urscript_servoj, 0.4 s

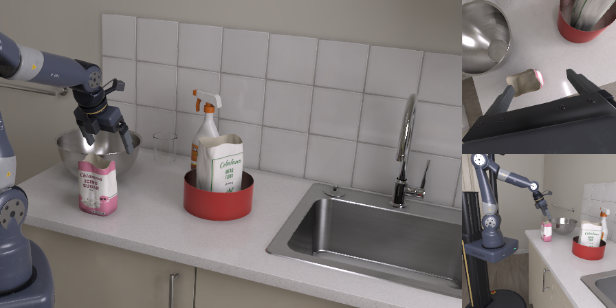R joints -36 0 108 3 45 -7, 365 229 206, 35 30 -89, 66 -76 1, 110. Torso joints 527. Camera -10 -1306 762, 40 85 -34, 91 -41 6
servoj([-0.6199, -0.0081, 1.8907, 0.0553, 0.7781, -0.1258])
rq_move(0)
set_torso([0.527])

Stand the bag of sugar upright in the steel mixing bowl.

servoj([-0.7562, -0.0488, 2.0192, 0.0148, 0.6922, -0.0315])
